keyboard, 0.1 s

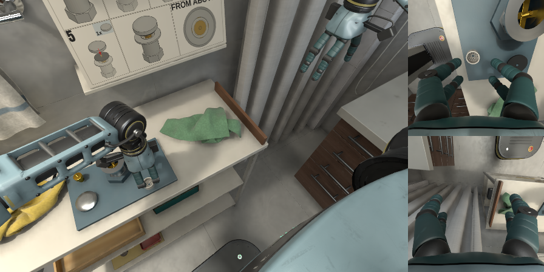R 317 344 472, 0 100 0, -82 0 -58, 112, tips 19 -66 131, 19 66 131, -19 66 131, -19 -66 131. L -159 550 261, -1 100 0, -39 0 92, 49, tips 19 33 131, 19 -33 131, -19 -33 131, -19 33 131. Base. Camera 630, 0 82 57, 100 0 0

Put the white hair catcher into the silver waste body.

L> a1 f5 q3
